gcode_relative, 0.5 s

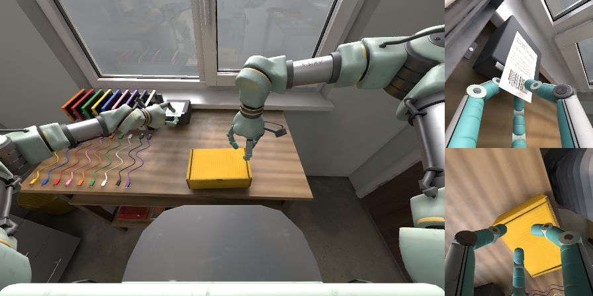R 452 -74 128, 0 0 -100, -53 85 0, 44, tips 0 -30 147, 26 15 146, -26 15 146. L 696 228 79, 77 -36 -53, 48 -22 85, 22, tips 0 19 146, 17 -10 146, -16 -9 146. Base. Head 0 49. Camera 104 1 536, 65 0 -76, 0 -100 0

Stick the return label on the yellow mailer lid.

T1 G91 G1 X0.0 Y0.0 Z0.0 A0.0 B0.0 C0.0 S44.5
T2 G91 G1 X0.3 Y0.0 Z5.1 A0.0 B0.0 C0.0 S5.4
T2 M100 (thumb) 0.0 -5.5 -0.1
T2 M100 (index) -4.6 2.7 -0.1
T2 M100 (middle) 4.3 3.0 0.0
